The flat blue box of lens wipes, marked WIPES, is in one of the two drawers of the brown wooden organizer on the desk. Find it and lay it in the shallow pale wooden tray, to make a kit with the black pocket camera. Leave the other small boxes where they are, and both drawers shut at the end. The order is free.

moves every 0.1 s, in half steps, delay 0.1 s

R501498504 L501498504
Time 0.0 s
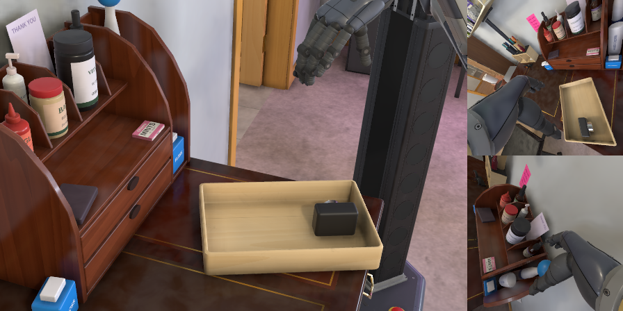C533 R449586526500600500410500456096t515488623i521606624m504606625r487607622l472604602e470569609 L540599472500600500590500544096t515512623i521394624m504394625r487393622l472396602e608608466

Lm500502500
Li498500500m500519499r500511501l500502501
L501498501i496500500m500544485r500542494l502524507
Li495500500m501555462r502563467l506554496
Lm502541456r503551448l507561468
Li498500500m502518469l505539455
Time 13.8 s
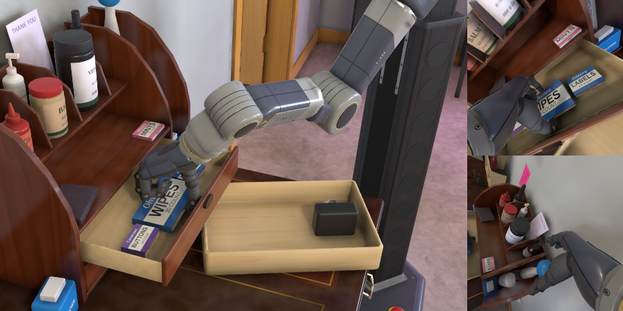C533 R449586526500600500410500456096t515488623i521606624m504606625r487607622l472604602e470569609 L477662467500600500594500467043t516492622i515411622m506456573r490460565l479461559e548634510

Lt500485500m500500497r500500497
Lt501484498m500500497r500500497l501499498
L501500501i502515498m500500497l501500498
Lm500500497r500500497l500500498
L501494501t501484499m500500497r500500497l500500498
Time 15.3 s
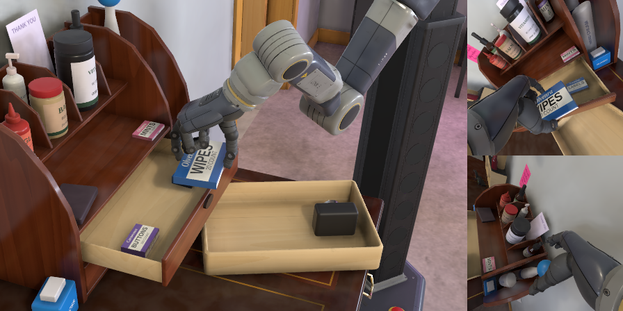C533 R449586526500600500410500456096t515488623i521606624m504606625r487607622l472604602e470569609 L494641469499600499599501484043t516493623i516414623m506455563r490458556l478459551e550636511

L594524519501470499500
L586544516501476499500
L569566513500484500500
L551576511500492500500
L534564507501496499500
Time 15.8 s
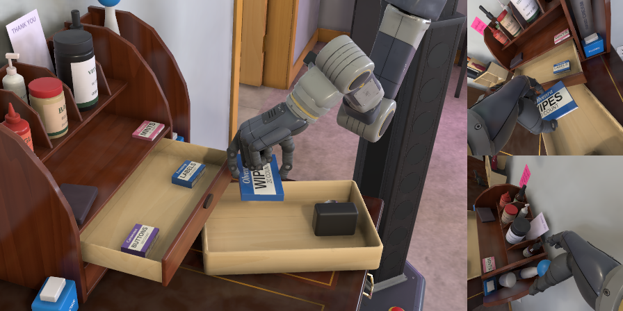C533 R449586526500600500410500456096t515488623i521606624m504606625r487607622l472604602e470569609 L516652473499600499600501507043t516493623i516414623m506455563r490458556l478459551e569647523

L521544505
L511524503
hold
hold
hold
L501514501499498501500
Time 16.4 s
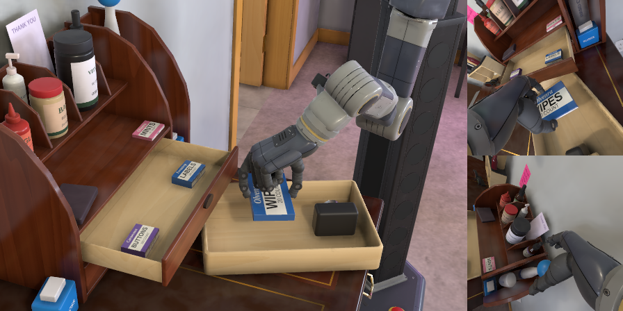C533 R449586526500600500410500456096t515488623i521606624m504606625r487607622l472604602e470569608 L520661474500600500600500508043t516493623i516414623m506455563r490458556l478459551e580649528

L500532500
L501550501
L501560501
L501558501
L500550500499498499500
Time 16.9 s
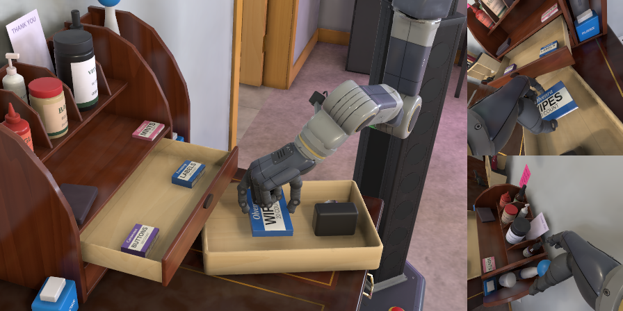C533 R449586526500600500410500456096t515488623i521606624m504606625r487607622l472604602e470569609 L520671474500600500600500509043t516493623i516414623m506455563r490458556l478459551e585650531

L501536501
L501524501
L501510501
hold
hold
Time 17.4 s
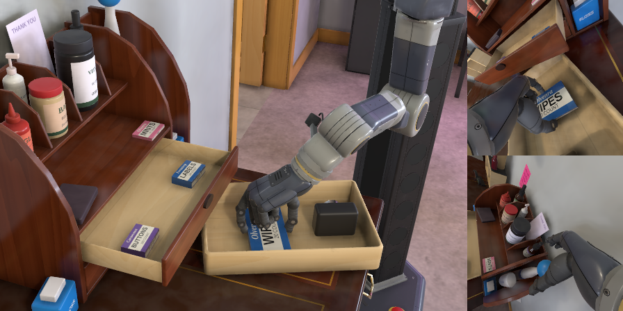C533 R449586526500600500410500456096t515488623i521606624m504606625r487607622l472604602e470569609 L520680474500600499600500509043t516493623i516414623m506455563r490458556l478459551e589650533

Lt501492500i500507500
Lt500499500i500501500
L501500501t502502501i500499503
Lt502503501i500498503
Lt502504501i500497502
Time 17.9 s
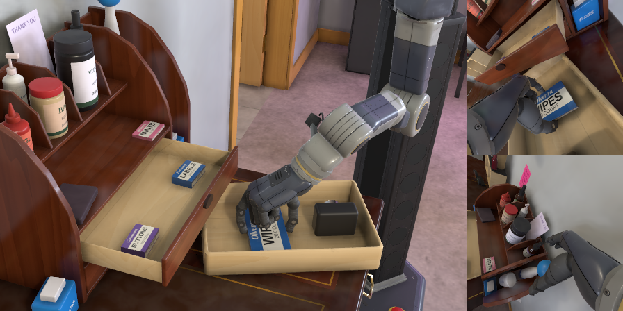C533 R449586526500600500410500456096t515488623i521606624m504606625r487607622l472604602e470569609 L520680474500600499600500509047t517496624i515412625m506455563r490458556l478459551e589650533

Lt498506500i500493500m500501503r500501502l500501502
L501498501i500493500m500501507r500503503l500501504
Lt498504500i500494500m500501508r500501506l500501503
Lm500500506r500501504l501501505
Lt500502500m500500505r500500503
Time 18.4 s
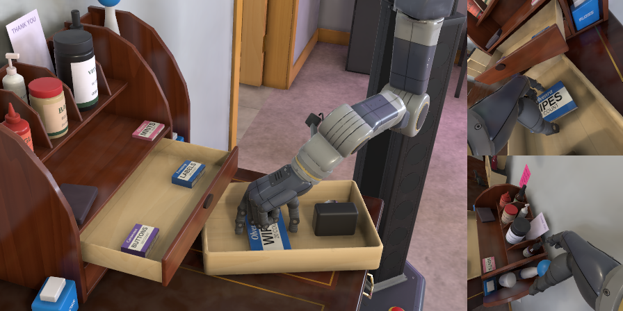C533 R449586526500600500410500456096t515488623i521606624m504606625r487607622l472604602e470569609 L520680474500600499600500509057t515502624i515403626m506457570r490460561l478460555e589650533

Lr500500502l501501504
Lr500500502l500500502
Lm500500501r500500502
Lr500500502l500500501
Lr500500502
L501486501
L501464501
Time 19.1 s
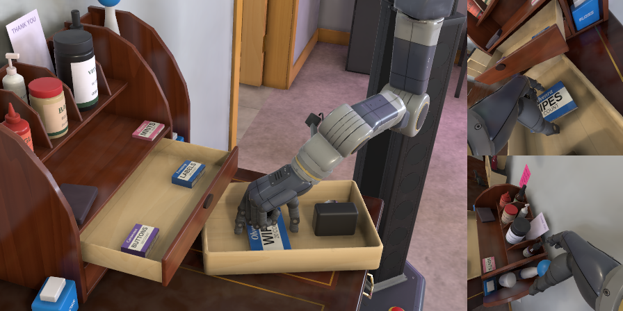C533 R449586526500600500410500456096t515488623i521606624m504606625r487607622l472604602e470569609 L520680474500600499600500509059t515504624i515403626m506457574r490460565l479461560e589650533

L501438501
L500414500
L496420493505490506500
L489448483515470513500
L487474477523456517500
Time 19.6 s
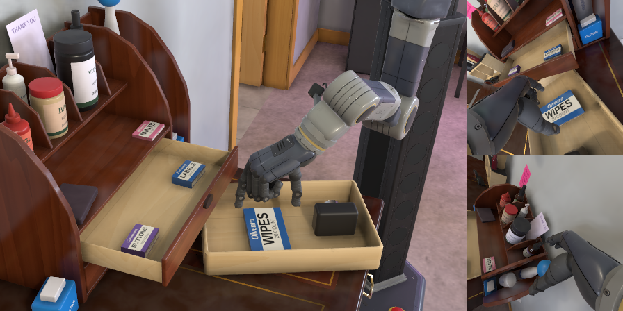C533 R449586526500600500410500456096t515488623i521606624m504606625r487607622l472604602e470569609 L520664473498600501599502512059t515504624i515403626m506457574r490460566l479461560e582649529

L486484473525452518500
L484486471523452519500
L483486472525452521500
L484486474525452521500
L485486475523452519500
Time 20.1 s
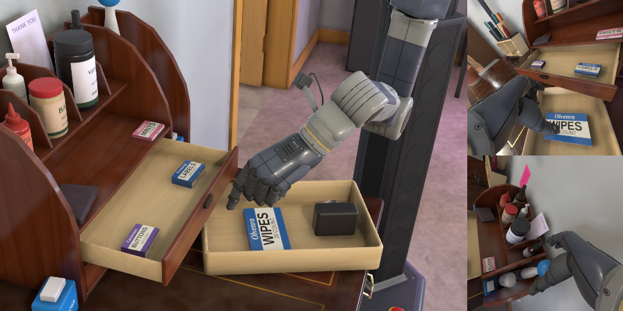C533 R449586526500600500410500456096t515488623i521606624m504606625r487607622l472604602e470569609 L514658466477596518583510555059t515504624i515403626m506457574r490460566l479461560e580649529

L485486475523452519500
L484488474523452519500
L482490478525452518500
L478490482525452518500
L466494493519462515500
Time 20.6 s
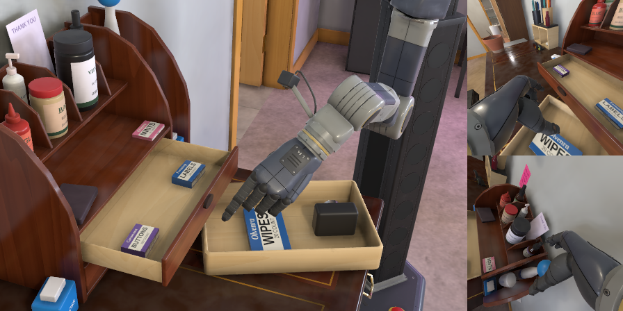C533 R449586526500600500410500456096t515488623i521606624m504606625r487607622l472604602e470569609 L508655459452585522548505587059t515504624i515403626m506457574r490460566l479461560e581649530

L446504509508482509500
L427506521e472496502
L418504529
L414500533
L411498533
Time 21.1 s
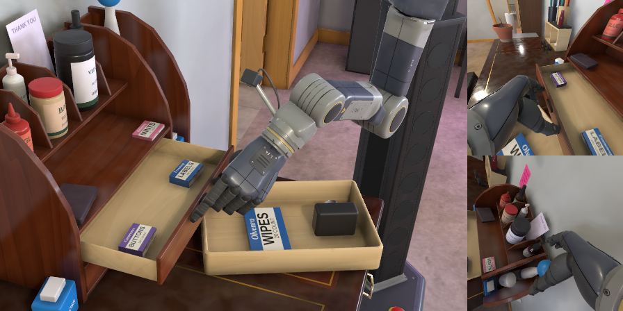C533 R449586526500600500410500456096t515488623i521606624m504606625r487607622l472604602e470569608 L492655461442579520533500595059t515504624i515403626m506457574r490460566l479461560e576649530

L414496533i500500499
L420498531
L434498526
L454498518
L468498513
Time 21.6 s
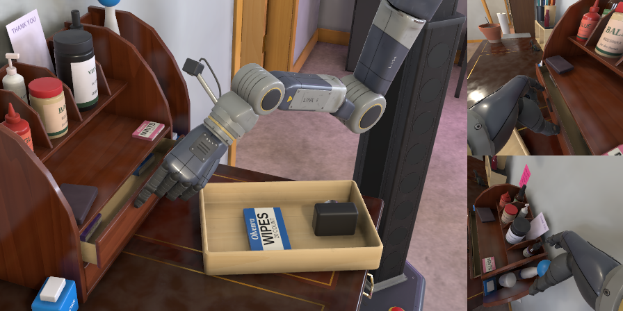C533 R449586526500600500410500456096t515488623i521606624m504606625r487607622l472604602e470569609 L470655469442579520533500594059t515504624i515403625m506457574r490460566l479461560e564645530

L475498512
L483498508i500500501
L493498504
Lt502499501
Lt503499501
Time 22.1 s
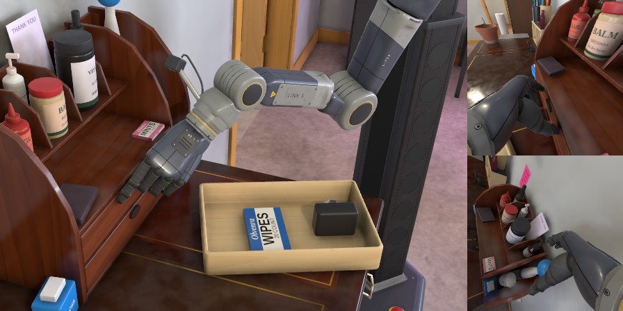C533 R449585526500600500410500456096t515488623i521606624m504606625r487607622l472604602e470569609 L464655471442579520532500595059t513504624i514403625m506457574r490460566l479461560e560644530

hold
L506498500
L523494495t502495501i501504501m500500499r500500499l500500499
L544480486t501490501i501509501m500500497r500500497l500500497
L563462480t500487501i501512501l501500497
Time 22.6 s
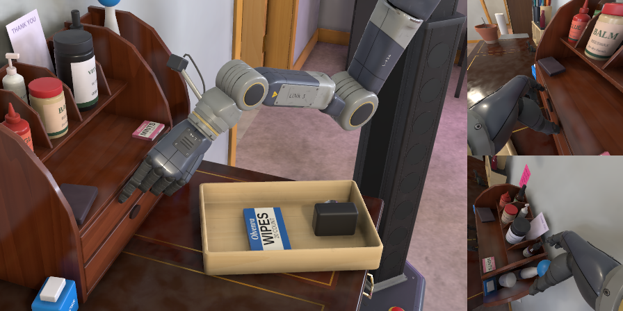C533 R449586526500600500410500456096t515488623i521606624m504606625r487607622l472604602e470569609 L465655471442579520533500595057t515503625i515404626m506457574r490460566l479461560e562645530

L567444479m500500497r500500497
L562432478t500509499i500491499m500500503r500500502l500500502
L547438484r500500502l500500502
L534454490
L520472495r500500501l500500501
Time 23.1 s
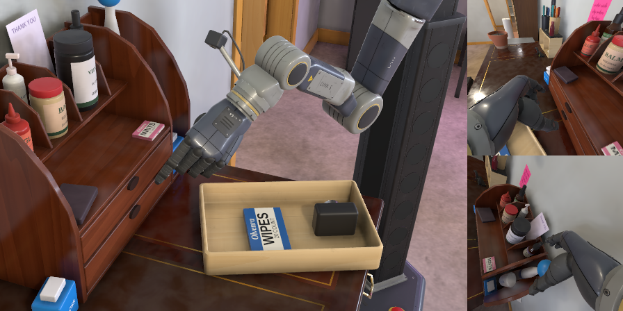C533 R449586526500600500410500456096t515488623i521606624m504606625r487607622l472604602e470569608 L481640465442579520532500595054t515500625i515405626m506457574r490460565l479461559e563645528

L510486499
hold
hold
hold
hold
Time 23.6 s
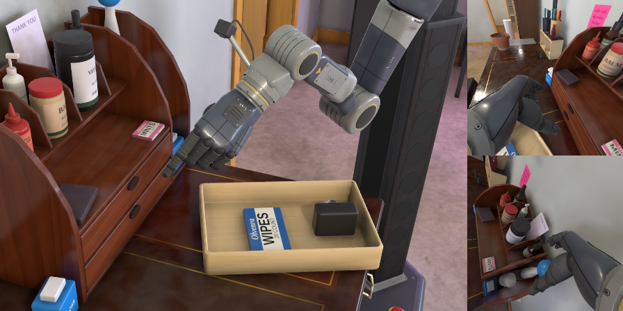C533 R449586526500600500410500456096t515488623i521606624m504606625r487607622l472604602e470569609 L483637464442579520533500595059t515504625i515403626m506457575r490460566l478461559e561644527

hold
hold
hold
hold
hold
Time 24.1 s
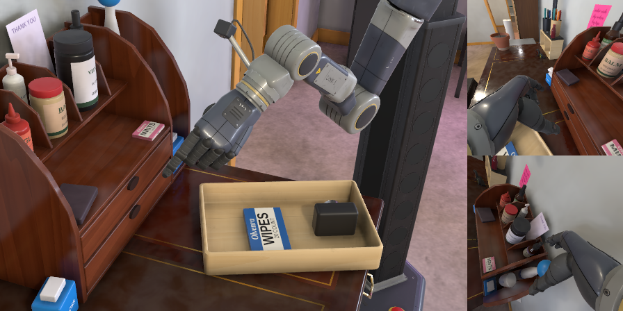C533 R449586526500600500410500456096t515488623i521606624m504606625r487607622l472604602e470569609 L483637464442579520533500595059t515504625i515403626m506457575r490460566l478461559e561644527

done
